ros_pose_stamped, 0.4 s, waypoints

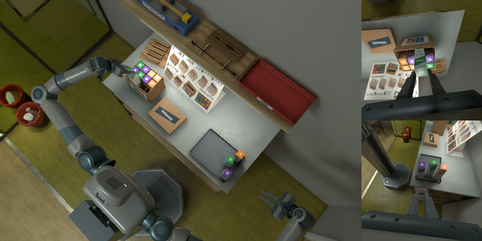R 525 -508 263, -2 57 -82, 100 4 0, 16. L 559 513 299, 50 -6 -86, -4 100 -9, 40. Base. Camera 275 -261 1723, 17 22 -96, 68 -74 -5
right_pose: {position: {x: 0.5246, y: -0.5076, z: 0.2628}, orientation: {x: -0.660, y: -0.688, z: -0.209, w: 0.216}}
right_gripper: {position: 0.0158}
left_pose: {position: {x: 0.5590, y: 0.5134, z: 0.2992}, orientation: {x: -0.030, y: 0.965, z: -0.038, w: 0.259}}
left_gripper: {position: 0.0398}
base: {forward: 0.0000, left: 0.0000, turn_left: 0.000}

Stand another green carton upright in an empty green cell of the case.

right_pose: {position: {x: 0.5244, y: -0.5072, z: 0.2631}, orientation: {x: -0.660, y: -0.688, z: -0.209, w: 0.216}}
left_pose: {position: {x: 0.5588, y: 0.5188, z: 0.2911}, orientation: {x: -0.031, y: 0.965, z: -0.038, w: 0.259}}
left_gripper: {position: 0.0369}
base: {forward: 0.0001, left: 0.0002, turn_left: 0.000}
